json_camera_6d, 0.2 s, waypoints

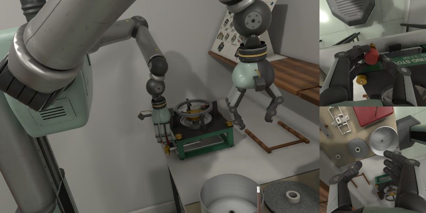R 231 27 628, 16 91 39, -98 11 15, 51, tips 0 -35 145, 23 33 146, 0 34 147, -23 33 147. L 25 134 1098, 18 91 37, 8 -39 92, 30, tips 0 22 145, 23 -15 145, 0 -26 147, -23 -15 145. Base. Camera 1448, -17 -91 -38
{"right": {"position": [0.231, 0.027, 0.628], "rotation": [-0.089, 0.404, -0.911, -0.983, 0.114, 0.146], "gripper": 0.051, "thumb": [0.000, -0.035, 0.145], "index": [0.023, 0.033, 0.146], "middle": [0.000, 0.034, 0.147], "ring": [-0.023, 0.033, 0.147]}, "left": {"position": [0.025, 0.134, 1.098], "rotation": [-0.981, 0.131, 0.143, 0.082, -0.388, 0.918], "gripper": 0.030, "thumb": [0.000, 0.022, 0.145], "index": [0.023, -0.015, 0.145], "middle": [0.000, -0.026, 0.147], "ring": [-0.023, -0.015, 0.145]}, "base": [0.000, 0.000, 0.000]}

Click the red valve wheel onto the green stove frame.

{"right": {"position": [0.231, 0.027, 0.629], "rotation": [-0.089, 0.403, -0.911, -0.983, 0.114, 0.146], "gripper": 0.052, "thumb": [0.000, -0.035, 0.145], "index": [0.023, 0.033, 0.147], "middle": [0.000, 0.034, 0.147], "ring": [-0.023, 0.034, 0.146]}, "left": {"position": [0.024, 0.143, 1.102], "rotation": [-0.981, 0.129, 0.142, 0.084, -0.379, 0.921], "gripper": 0.014, "thumb": [0.000, 0.015, 0.143], "index": [0.023, -0.015, 0.145], "middle": [0.000, -0.013, 0.143], "ring": [-0.023, -0.015, 0.145]}, "base": [0.000, 0.000, 0.000]}
